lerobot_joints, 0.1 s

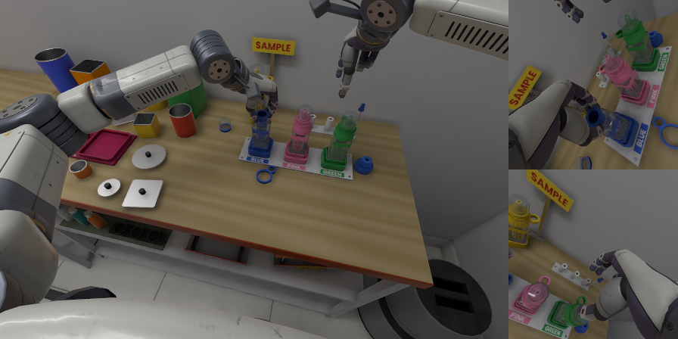R joints 108 26 -98 87 73 -74 66, 649 -72 243, 0 0 -100, 100 -1 0, 67, tips 15 6 124, 24 87 125, 6 88 126, -10 40 66, -22 40 60. L joints 75 42 -70 99 67 -62 16, 613 110 140, 9 -2 -100, -76 64 -8, 25, tips 14 -25 124, 23 -65 125, 6 -65 125, -10 -42 56, -22 -42 51. Torso joints 649. Base. Camera 123 17 534, 60 14 -78, 23 -97 0
{"right_j1.pos": 108.3, "right_j2.pos": 25.6, "right_j3.pos": -97.8, "right_j4.pos": 86.9, "right_j5.pos": 73.3, "right_j6.pos": -74.2, "right_j7.pos": 65.6, "right_grip.pos": 70, "right_thumb_x.pos": 14.8, "right_thumb_y.pos": 5.8, "right_thumb_z.pos": 124.5, "right_index_x.pos": 23.9, "right_index_y.pos": 87.4, "right_index_z.pos": 125.4, "right_middle_x.pos": 6.4, "right_middle_y.pos": 87.8, "right_middle_z.pos": 125.8, "right_ring_x.pos": -9.6, "right_ring_y.pos": 39.9, "right_ring_z.pos": 65.8, "right_little_x.pos": -21.5, "right_little_y.pos": 39.5, "right_little_z.pos": 59.6, "left_j1.pos": 75.1, "left_j2.pos": 41.8, "left_j3.pos": -70.3, "left_j4.pos": 99.3, "left_j5.pos": 67.3, "left_j6.pos": -61.7, "left_j7.pos": 15.8, "left_grip.pos": 26, "left_thumb_x.pos": 14.4, "left_thumb_y.pos": -25.5, "left_thumb_z.pos": 124.0, "left_index_x.pos": 23.4, "left_index_y.pos": -65.0, "left_index_z.pos": 125.4, "left_middle_x.pos": 5.8, "left_middle_y.pos": -65.0, "left_middle_z.pos": 125.3, "left_ring_x.pos": -10.0, "left_ring_y.pos": -42.1, "left_ring_z.pos": 56.1, "left_little_x.pos": -22.0, "left_little_y.pos": -42.0, "left_little_z.pos": 50.9, "t1.pos": 649.2, "forward.pos": 0.0, "left.pos": 0.0, "turn_left.pos": 0.0}

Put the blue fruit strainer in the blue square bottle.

{"right_j1.pos": 107.2, "right_j2.pos": 31.7, "right_j3.pos": -98.2, "right_j4.pos": 92.3, "right_j5.pos": 71.6, "right_j6.pos": -73.1, "right_j7.pos": 65.4, "right_grip.pos": 70, "right_thumb_x.pos": 14.7, "right_thumb_y.pos": 6.3, "right_thumb_z.pos": 124.5, "right_index_x.pos": 23.1, "right_index_y.pos": 86.9, "right_index_z.pos": 125.5, "right_middle_x.pos": 6.5, "right_middle_y.pos": 87.7, "right_middle_z.pos": 125.8, "right_ring_x.pos": -9.6, "right_ring_y.pos": 39.9, "right_ring_z.pos": 65.7, "right_little_x.pos": -21.8, "right_little_y.pos": 39.7, "right_little_z.pos": 59.1, "left_j1.pos": 74.7, "left_j2.pos": 41.7, "left_j3.pos": -70.4, "left_j4.pos": 99.2, "left_j5.pos": 67.0, "left_j6.pos": -61.3, "left_j7.pos": 15.8, "left_grip.pos": 23, "left_thumb_x.pos": 14.4, "left_thumb_y.pos": -25.9, "left_thumb_z.pos": 124.0, "left_index_x.pos": 23.4, "left_index_y.pos": -65.0, "left_index_z.pos": 125.5, "left_middle_x.pos": 5.8, "left_middle_y.pos": -65.0, "left_middle_z.pos": 125.3, "left_ring_x.pos": -10.1, "left_ring_y.pos": -42.6, "left_ring_z.pos": 56.0, "left_little_x.pos": -21.6, "left_little_y.pos": -42.0, "left_little_z.pos": 50.8, "t1.pos": 649.0, "forward.pos": 0.0, "left.pos": 0.0, "turn_left.pos": 0.0}
